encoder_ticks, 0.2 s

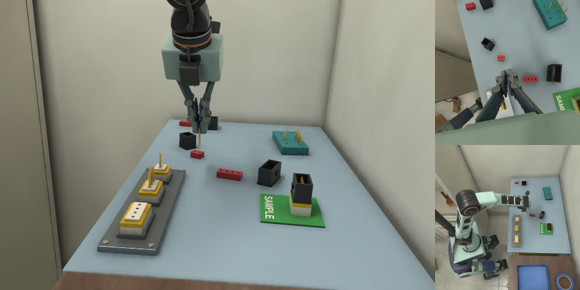R joints 16 18 21 115 29 37 -84, 508 132 103, 21 41 -89, 90 -43 1, 3. Torso joints 236. Base. Camera 306 -566 301, 31 90 -32, 95 -31 4
2229,2257,2288,3362,2380,2465,1096,3,236,0,0,2048

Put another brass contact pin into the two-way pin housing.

2298,2198,2307,3450,2428,2484,993,0,236,0,0,2048
